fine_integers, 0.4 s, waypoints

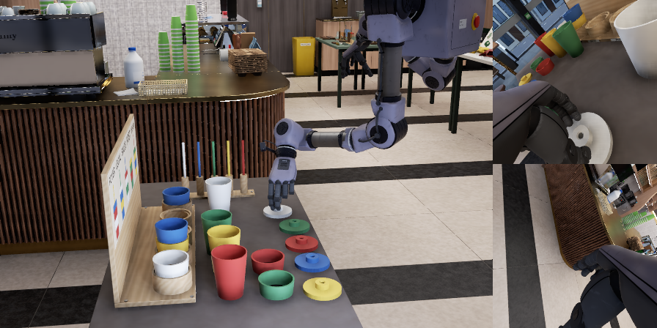R 420 -300 335, -12 -29 -95, 99 -8 -10, 96, tips 15 -12 123, 26 105 124, 5 106 125, -16 106 122, -40 102 103. L 321 328 34, 0 0 -100, 43 -90 0, 40, tips 15 -19 124, 23 -74 126, 5 -74 125, -11 -40 67, -27 -37 60. Base. Camera -672 1618 670, 62 -72 -30, -76 -65 -2
42032,-29975,33486,21822,20352,-4377,9600,1501,-1203,12307,2592,10542,12444,500,10633,12532,-1610,10617,12174,-3972,10201,10319,32057,32840,3388,-30629,-6935,10,3971,1548,-1936,12449,2291,-7403,12557,500,-7411,12529,-1128,-3996,6659,-2700,-3744,6007,0,0,0

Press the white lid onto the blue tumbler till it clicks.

42056,-29935,33514,21823,20355,-4374,9600,1499,-1201,12307,2591,10539,12445,500,10631,12533,-1610,10615,12175,-3972,10200,10320,32061,32840,2388,-30639,-6938,-24,1099,1521,-2904,12435,2177,-6285,12530,500,-6377,12523,-1137,-4015,6593,-2706,-3717,5999,10,5,-4
